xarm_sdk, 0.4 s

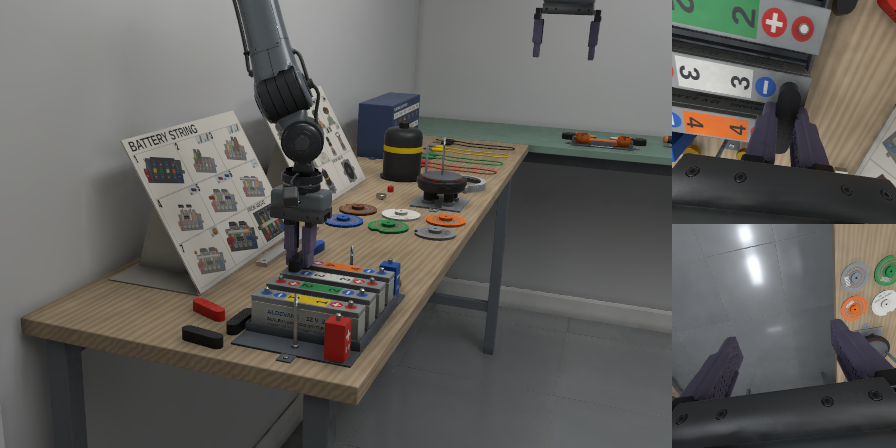R 320 18 423, 0 0 -100, 0 100 0, 94. L -141 387 79, -1 0 -100, 0 100 0, 19. Base. Camera -1301 -91 516, 90 32 -29, 34 -94 3
right.set_servo_cartesian([320.0, 18.2, 423.3, -179.9, 0.0, -180.0])
right.set_gripper_position(850)
left.set_servo_cartesian([-140.7, 386.7, 79.4, 179.9, -0.5, -179.7])
left.set_gripper_position(172)
base.move(0.0, 0.0, 0.0)

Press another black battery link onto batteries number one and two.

right.set_servo_cartesian([319.7, 18.4, 422.6, -180.0, 0.0, -180.0])
left.set_servo_cartesian([-140.5, 387.4, 81.0, 180.0, -0.3, -179.6])
left.set_gripper_position(281)
base.move(-0.1, 0.1, 0.0)
